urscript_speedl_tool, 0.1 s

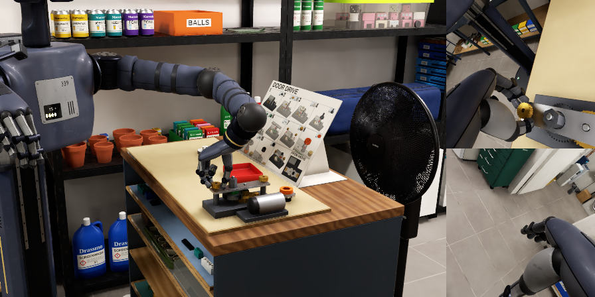R -373 284 909, 0 100 0, 82 0 -58, 96, tips 15 -12 123, 21 106 124, 4 106 125, -13 107 122, -28 104 102. L -18 493 1312, -1 100 0, 90 1 -43, 22, tips 15 -27 125, 24 -64 125, 6 -64 125, -10 -40 66, -21 -39 60. Base. Camera 590, 0 29 96, 100 0 0

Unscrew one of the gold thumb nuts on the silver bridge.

speedl(in_tool([0.000, 0.000, 0.000, 0.00, 0.00, 0.00]), a=5) # right
rq_move(0) # right
set_thumb([0.000, 0.000, 0.000]) # right
set_index([0.000, 0.000, 0.000]) # right
set_middle([0.000, 0.000, 0.000]) # right
set_ring([0.000, 0.000, 0.000]) # right
set_little([0.000, 0.000, 0.000]) # right
speedl(in_tool([0.000, 0.000, 0.000, 0.00, 0.00, 0.00]), a=5) # left
rq_move(241) # left
set_thumb([-0.001, -0.091, -0.013]) # left
set_index([0.000, 0.039, -0.011]) # left
set_middle([0.000, 0.000, 0.000]) # left
set_ring([0.000, 0.001, -0.022]) # left
set_little([-0.002, 0.001, -0.015]) # left
set_base([0.000, 0.000, 0.00])
